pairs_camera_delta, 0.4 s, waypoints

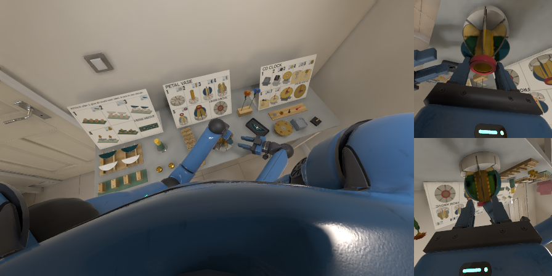R 201 22 799, -81 -19 56, -46 80 -38, 40. L 103 -25 809, 27 9 96, -77 -57 27, 57. Base. Camera 857, 0 -43 -90

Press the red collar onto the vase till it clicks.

R: position x=+0 y=+0 z=+1 rotation rx=-0.1 ry=+0.0 rz=+0.0 | L: position x=+0 y=+4 z=+9 rotation rx=-0.5 ry=-0.2 rz=+0.1 grip=-10 | base forward=+0 left=+0 turn_left=+0.0
